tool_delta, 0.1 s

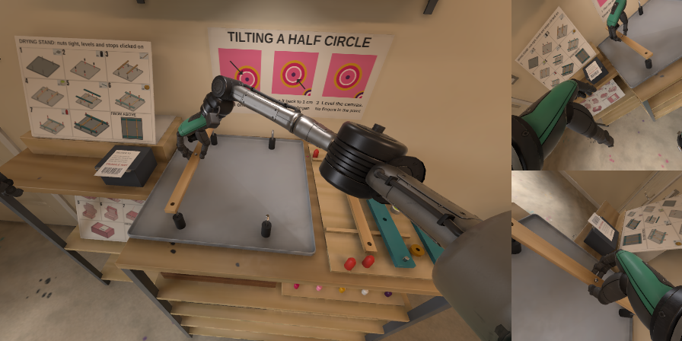R -165 395 489, -1 100 1, -100 -1 7, 19, tips 16 31 123, 24 65 125, 6 65 125, -10 42 56, -22 42 51. L -405 273 178, 1 100 0, -11 0 -99, 96, tips 15 12 123, 21 -106 124, 4 -106 125, -13 -107 122, -28 -104 102. Base. Head -15 38. Camera 491, 2 68 73, 100 -2 0

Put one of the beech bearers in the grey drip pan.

R501501501500500500485t504534485i498482494m499482492r500500500l500500500 L500500500 E499500
